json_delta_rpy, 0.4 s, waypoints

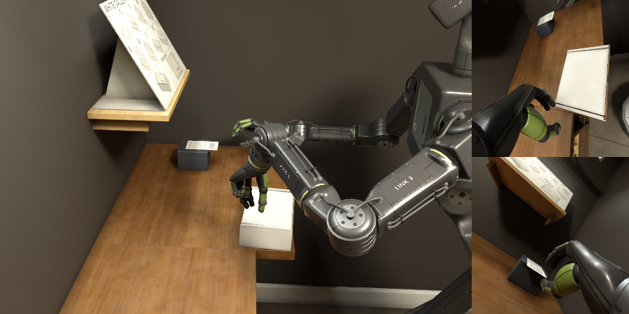R 623 -404 907, 81 11 -57, 57 8 82, 30, tips 15 24 124, 23 69 126, 6 70 125, -10 40 66, -22 39 59. L 495 120 947, -15 14 -98, -71 67 20, 33, tips 15 -23 124, 24 -71 125, 7 -71 125, -10 -40 66, -21 -39 59. Base. Camera 367 1228 1593, 15 -90 -42, -98 -17 3

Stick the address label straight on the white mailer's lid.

{"right": {"position": {"x": 36.4, "y": 5.0, "z": -21.3}, "rotation": {"roll": 0.6, "pitch": 0.4, "yaw": -0.6}, "thumb": {"thumb_x": -0.1, "thumb_y": -0.2, "thumb_z": 0.0}, "index": {"index_x": 0.0, "index_y": 0.1, "index_z": 0.0}, "middle": {"middle_x": 0.0, "middle_y": 0.1, "middle_z": 0.3}, "ring": {"ring_x": 0.0, "ring_y": 0.0, "ring_z": 0.1}, "little": {"little_x": 0.1, "little_y": 0.0, "little_z": 0.1}}, "left": {"position": {"x": -0.1, "y": -10.8, "z": -6.2}, "rotation": {"roll": 0.1, "pitch": 0.0, "yaw": 0.5}, "grip": 0.36, "thumb": {"thumb_x": 0.0, "thumb_y": -0.1, "thumb_z": 0.0}, "index": {"index_x": -0.1, "index_y": -0.9, "index_z": 0.0}, "middle": {"middle_x": 0.0, "middle_y": 0.2, "middle_z": 0.0}, "ring": {"ring_x": 0.0, "ring_y": 0.1, "ring_z": 0.0}, "little": {"little_x": 0.2, "little_y": 0.0, "little_z": 0.0}}, "base": {"forward": 0.3, "left": -0.2, "turn_left": 0.0}}
